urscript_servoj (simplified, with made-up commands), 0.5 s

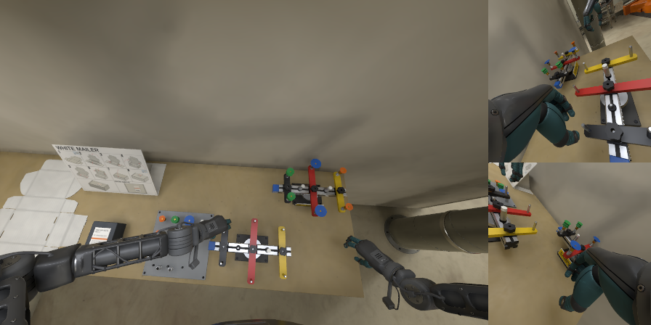R joints -42 102 -49 119 -78 -39 147, 156 -427 1053, 1 0 -100, 93 38 1, 38, tips 15 20 124, 24 73 126, 6 74 125, -10 40 66. L joints 36 56 -96 122 15 -34 29, 264 93 1049, 0 1 -100, -45 89 1, 28, tips 15 -25 125, 23 -69 126, 7 -68 125, -10 -40 66. Torso joints 696. Base. Camera 219 -3 1836, 40 -2 -92, -5 -100 0
right: servoj([-0.7283, 1.7756, -0.8597, 2.0740, -1.3690, -0.6767, 2.5643])
right: rq_move(154)
right: set_thumb([0.015, 0.020, 0.124])
right: set_index([0.024, 0.073, 0.126])
right: set_middle([0.006, 0.074, 0.125])
right: set_ring([-0.010, 0.040, 0.066])
left: servoj([0.6326, 0.9776, -1.6830, 2.1363, 0.2652, -0.5935, 0.5120])
left: rq_move(180)
left: set_thumb([0.015, -0.025, 0.125])
left: set_index([0.023, -0.069, 0.126])
left: set_middle([0.007, -0.068, 0.125])
left: set_ring([-0.010, -0.040, 0.066])
set_torso([0.696])
set_base([0.000, 0.000, 0.0000])

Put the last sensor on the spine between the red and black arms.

right: servoj([-0.7285, 1.7774, -0.8610, 2.0756, -1.3676, -0.6785, 2.5633])
right: set_thumb([0.015, 0.021, 0.124])
right: set_index([0.024, 0.074, 0.126])
left: servoj([0.3835, 1.0301, -1.4812, 1.9769, -0.0574, -0.5414, 0.9414])
left: rq_move(179)
left: set_thumb([0.015, -0.025, 0.124])
left: set_ring([-0.010, -0.040, 0.065])
set_base([0.000, 0.000, 0.0002])
